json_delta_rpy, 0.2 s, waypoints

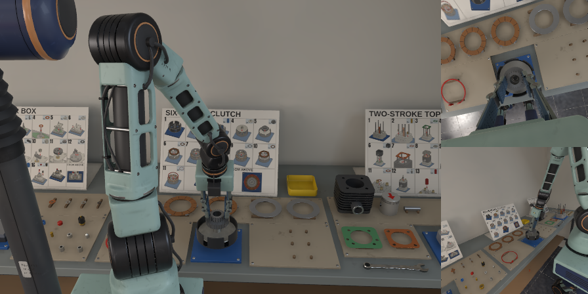R 394 -111 125, 30 1 -95, 1 -100 -1, 41. Base. Camera -544 -196 824, 88 7 -47, 7 -100 -2

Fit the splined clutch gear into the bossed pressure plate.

{"arm": {"position": {"x": -0.4, "y": 0.6, "z": -2.2}, "grip": 0.24}}
